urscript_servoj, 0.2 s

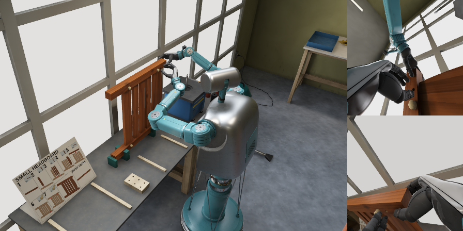R joints 90 50 -49 75 112 -56 43, 643 -216 542, 0 94 -34, 100 0 0, 38, tips 16 18 124, 22 72 126, 5 72 126. L joints 89 0 -75 95 -21 -55 18, 589 -165 539, 100 -4 1, 4 87 -50, 23, tips 15 -28 125, 21 -66 125, 4 -66 125. Torso joints 243. Base. Camera -380 1364 1474, 40 -70 -59, -85 -53 6
servoj([1.5777, 0.8645, -0.8483, 1.3125, 1.9538, -0.9744, 0.7577]) # right
rq_move(153) # right
set_thumb([0.016, 0.018, 0.124]) # right
set_index([0.022, 0.072, 0.126]) # right
set_middle([0.005, 0.072, 0.126]) # right
servoj([1.5615, -0.0032, -1.3148, 1.6606, -0.3724, -0.9514, 0.3124]) # left
rq_move(193) # left
set_thumb([0.015, -0.028, 0.125]) # left
set_index([0.021, -0.066, 0.125]) # left
set_middle([0.004, -0.066, 0.125]) # left
set_torso([0.243])
set_base([0.000, 0.000, 0.0000])

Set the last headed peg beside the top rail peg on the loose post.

servoj([1.5771, 0.8636, -0.8481, 1.3115, 1.9547, -0.9751, 0.7564]) # right
rq_move(192) # right
set_thumb([0.018, 0.056, 0.112]) # right
set_index([0.020, 0.047, 0.118]) # right
set_middle([0.005, 0.056, 0.120]) # right
servoj([1.5556, -0.0021, -1.3167, 1.6899, -0.3716, -0.9778, 0.3019]) # left
rq_move(190) # left
set_thumb([0.015, -0.027, 0.125]) # left
set_index([0.021, -0.067, 0.125]) # left
set_middle([0.004, -0.067, 0.125]) # left
